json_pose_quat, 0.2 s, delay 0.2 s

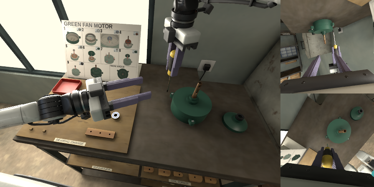R 564 -18 212, 0 -1 -100, -87 -50 0, 29. L 437 69 224, 54 -84 -6, 84 54 0, 60. Base. Head 12 49. Camera 147 16 533, 64 14 -75, 21 -98 0
{"right": {"position": [0.564, -0.018, 0.212], "rotation": [0.003, 0.866, -0.500, 0.003], "gripper": 0.029}, "left": {"position": [0.437, 0.069, 0.224], "rotation": [0.600, 0.349, 0.641, -0.329], "gripper": 0.060}, "base": [0.000, 0.000, 0.000], "head": [0.210, 0.851]}

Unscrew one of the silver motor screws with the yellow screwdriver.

{"right": {"position": [0.591, -0.049, 0.199], "rotation": [0.006, 0.595, -0.804, 0.004], "gripper": 0.000}, "left": {"position": [0.437, 0.070, 0.224]}}
